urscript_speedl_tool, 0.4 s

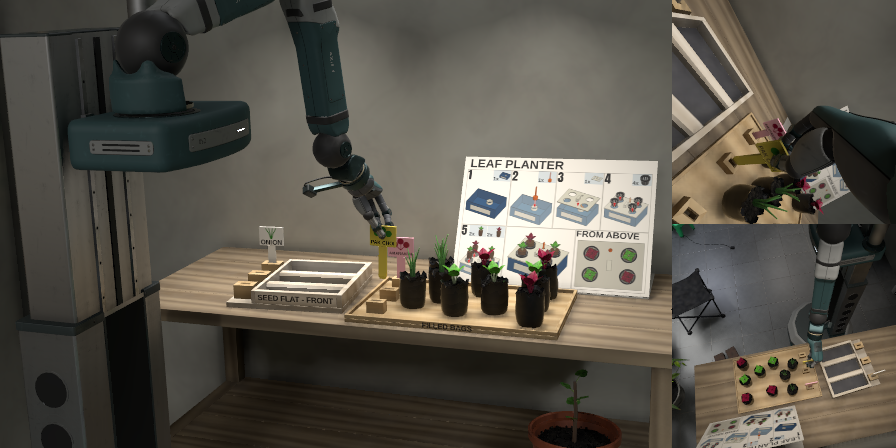R 78 478 1988, 36 93 -7, 31 -5 95, 0, tips 15 39 124, 21 53 125, 3 53 125. Base. Camera 634, -1 22 97, 100 4 0

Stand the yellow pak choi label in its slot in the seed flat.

speedl(in_tool([0.004, 0.041, 0.003, -0.02, 0.02, -0.02]), a=5)
rq_move(254)
set_thumb([0.000, 0.000, 0.000])
set_index([0.000, 0.000, 0.000])
set_middle([0.000, 0.000, 0.000])
set_base([0.000, 0.000, 0.000])
